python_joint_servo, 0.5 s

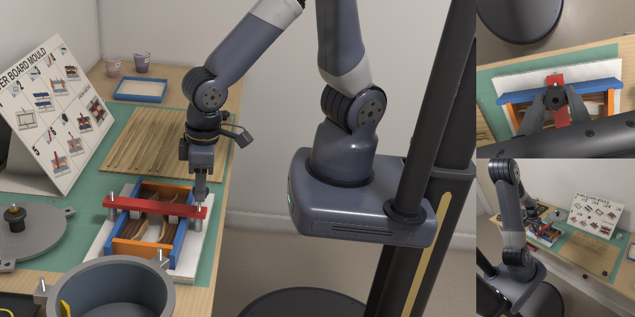R joints -30 28 108 0 44 -156, 370 176 926, 0 -1 -100, -10 99 0, 33. Torso joints 523. Base. Camera 277 1021 1501, 2 -86 -50, -99 -7 8
arm.servo_j([-0.516, 0.492, 1.886, -0.004, 0.766, -2.726])
arm.gripper.move(0.033)
torso.move(0.523)
base.move(0.000, 0.000, 0.000)

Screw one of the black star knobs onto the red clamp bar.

arm.servo_j([-0.512, 0.505, 1.890, -0.004, 0.751, -2.730])
arm.gripper.move(0.019)
